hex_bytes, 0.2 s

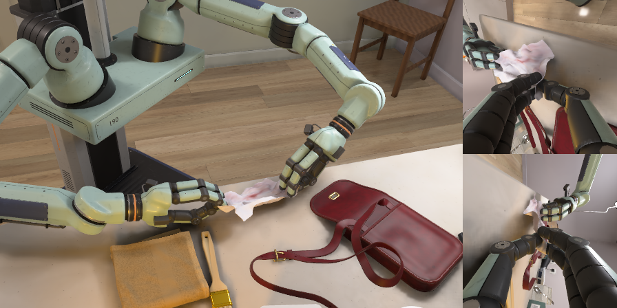R -7 737 698, 94 17 28, 18 -98 2, 0, tips 0 -6 177, 15 5 178, -15 6 178. L 177 756 777, -62 64 -45, 54 77 35, 0, tips 0 6 177, 15 -5 179, -15 -7 178. Camera 790, 2 64 76, 100 -4 0

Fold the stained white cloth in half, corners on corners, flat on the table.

7F57E47F485F7FB7FAFFE8008008008008008008008008007E57E082E7EA7F580DFFF800800800800800800800800800
